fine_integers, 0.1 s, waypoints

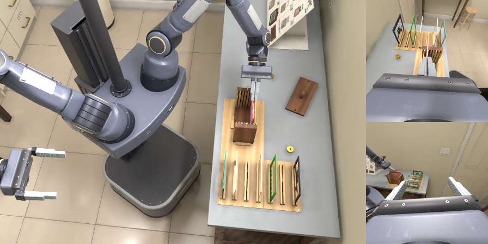R 229 -433 1313, 78 59 -21, 62 -77 16, 110. L 445 246 997, 41 -71 -57, -86 -50 0, 2. Base. Camera 731 -473 2169, -33 36 -87, 80 60 -6
22949,-43266,131320,-20562,-8748,-17542,11000,44495,24595,99718,21080,-12086,11093,183,0,0,0

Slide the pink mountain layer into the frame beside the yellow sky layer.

22971,-43279,131326,-20556,-8752,-17547,11000,44420,24582,95807,21163,-12147,11046,0,-25,-2,-11
